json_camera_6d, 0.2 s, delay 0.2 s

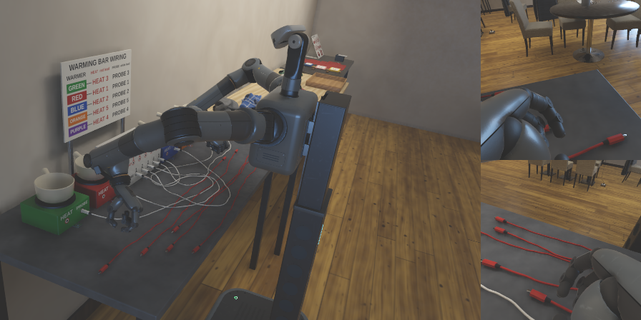R -114 -51 1924, -11 61 79, 92 36 -15, 9, tips 17 28 107, 26 64 109, 6 44 75, -13 40 66. L -370 212 1243, -36 93 -6, -92 -34 16, 9, tips 17 -29 108, 26 -64 109, 6 -44 75, -13 -40 66. Base. Camera 827, 13 -90 -41
{"right": {"position": [-0.114, -0.051, 1.924], "rotation": [0.371, -0.712, 0.597, 0.922, 0.357, -0.148], "gripper": 0.009, "thumb": [0.017, 0.028, 0.107], "index": [0.026, 0.064, 0.109], "middle": [0.006, 0.044, 0.075], "ring": [-0.013, 0.040, 0.066]}, "left": {"position": [-0.370, 0.212, 1.243], "rotation": [-0.133, -0.115, -0.984, -0.925, -0.343, 0.165], "gripper": 0.009, "thumb": [0.017, -0.029, 0.108], "index": [0.026, -0.064, 0.109], "middle": [0.006, -0.044, 0.075], "ring": [-0.013, -0.040, 0.066]}, "base": [0.000, 0.000, 0.000]}

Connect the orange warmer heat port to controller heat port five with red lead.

{"right": {"position": [-0.096, -0.038, 1.932], "rotation": [0.546, -0.688, 0.479, 0.837, 0.418, -0.353], "gripper": 0.009, "thumb": [0.017, 0.029, 0.107], "index": [0.025, 0.064, 0.109], "middle": [0.006, 0.044, 0.074], "ring": [-0.013, 0.040, 0.066]}, "left": {"position": [-0.379, 0.254, 1.201], "rotation": [-0.018, -0.108, -0.994, -0.953, -0.299, 0.050], "gripper": 0.009, "thumb": [0.017, -0.028, 0.107], "index": [0.026, -0.065, 0.109], "middle": [0.006, -0.044, 0.075], "ring": [-0.013, -0.040, 0.066]}, "base": [0.000, 0.000, 0.000]}
